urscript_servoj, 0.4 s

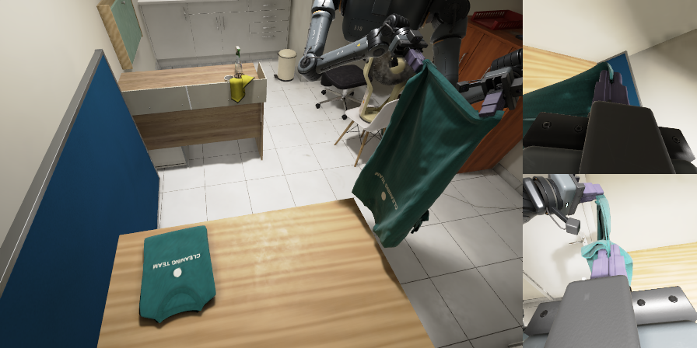R joints 48 -5 -67 114 28 -73 14, 461 218 1488, 78 59 -20, 62 -78 9, 4. L joints 36 19 28 106 -72 -49 102, 649 399 1489, 97 -13 -21, 8 -66 75, 5. Torso joints 688. Base. Camera 1367 195 1838, -57 -34 -75, -52 85 1
servoj([0.8408, -0.0857, -1.1764, 1.9970, 0.4814, -1.2751, 0.2371]) # right
rq_move(243) # right
servoj([0.6340, 0.3262, 0.4959, 1.8517, -1.2556, -0.8470, 1.7855]) # left
rq_move(243) # left
set_torso([0.688])
set_base([0.000, 0.000, 0.0000])

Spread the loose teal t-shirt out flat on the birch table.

servoj([0.8439, -0.0962, -1.1591, 2.0011, 0.4692, -1.2888, 0.2336]) # right
rq_move(255) # right
servoj([0.6554, 0.3318, 0.4910, 1.8471, -1.2708, -0.8569, 1.8020]) # left
rq_move(255) # left
set_torso([0.668])
